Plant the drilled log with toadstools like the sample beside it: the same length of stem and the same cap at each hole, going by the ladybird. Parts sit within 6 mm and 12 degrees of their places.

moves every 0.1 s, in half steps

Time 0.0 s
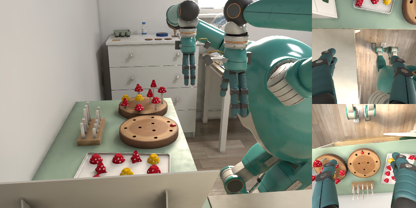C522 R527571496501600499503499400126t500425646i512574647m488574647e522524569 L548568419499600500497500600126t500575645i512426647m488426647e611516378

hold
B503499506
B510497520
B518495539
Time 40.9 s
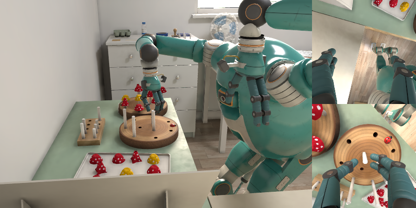C522 R494609506504600498571496430028t500477645i512522646m488522646e489552581 L554568406499600500474500597126t500575645i512426647m488426647e624517381

R467446509
R431460518
R397478525
R378496532502500501500
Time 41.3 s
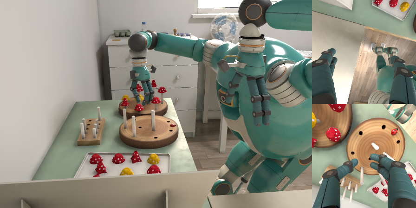C522 R480600509504600498571495430028t500477645i512522646m488522646e490549583 L554568406499600500474500597126t500575645i512426647m488426647e624517381

R372506533502500504500e498502496
R371514531
R372516530502500504500
R379520530502500504500
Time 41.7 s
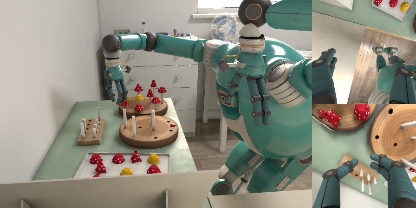C522 R452602517503600499571497430028t500477645i512522646m488522646e489551580 L554568406499600500474500597126t500575645i512426647m488426647e624517381

R391520526
R419516519
R449510510
R475504504
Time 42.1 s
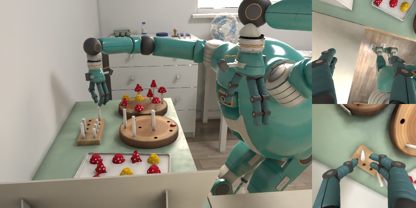C522 R434605521501600499571498430028t500477645i512522646m488522646e487554573 L554568406499600500474500597126t500575645i512426647m488426647e624517381

hold
R500500500500500503500
hold
hold
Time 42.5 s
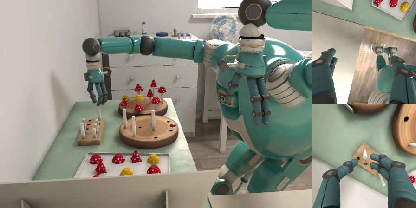C522 R433605522500600500571500430028t500477645i512522646m488522646e487554572 L554568406499600500474500597126t500575645i512426647m488426647e624517381

hold
hold
hold
hold
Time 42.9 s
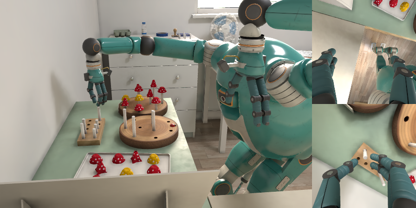C522 R433605522500600500571500430028t500477645i512522646m488522646e487554572 L554568406499600500474500597126t500575645i512426647m488426647e624517381

R501504498
R501514498t500504500i500496500m500496500
R503526500
R503532500t500504500i500496500m500496500e499504502
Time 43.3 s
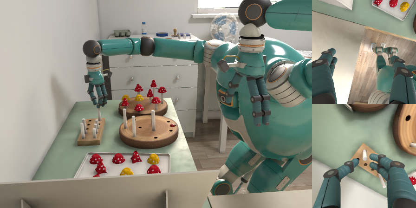C522 R434608521500600500571500430023t500480645i512520646m488520646e487555573 L554568406499600500474500597126t500575645i512426647m488426647e624517381

R500530500t500504500i500496500m500496500e500506503
R498520499t500504500i500496500m500496500
R501516498t500504500i500496500m500496500
Rt500504500i500496500m500496500
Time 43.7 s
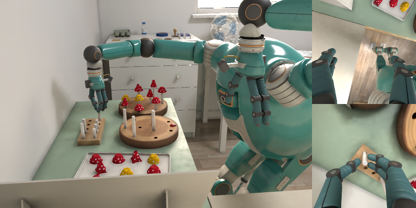C522 R434613521500600500571500430014t500485645i512515646m488515646e487557573 L554568406499600500474500597126t500575645i512426647m488426647e624517381

Rt500504500i500496500m500496500
Rt500504500i500496500m500496500
Rt500504500i500496500m500496500
Rt500504500i500496500m500496500
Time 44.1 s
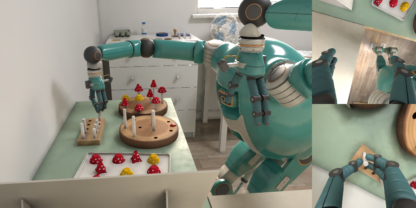C522 R434613521500600500571500430005t500489645i512511646m488511646e487557573 L554568406499600500474500597126t500575645i512426647m488426647e624517381

Rt500504500i500496500m500495500
Rt500501500i500499500m500499500
Rt500503499i500498499m500498499
R499500502t500503498
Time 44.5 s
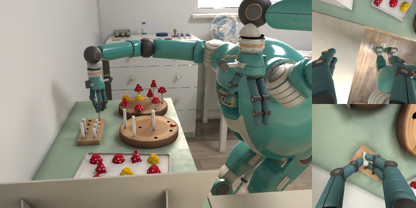C522 R434613521500600500571500430002t500490646i512510647m488509647e487557573 L554568406499600500474500597126t500575645i512426647m488426647e624517381

R500486500t500504498i500497499m500497499
R503470500
R511452495502502501500
R524444487
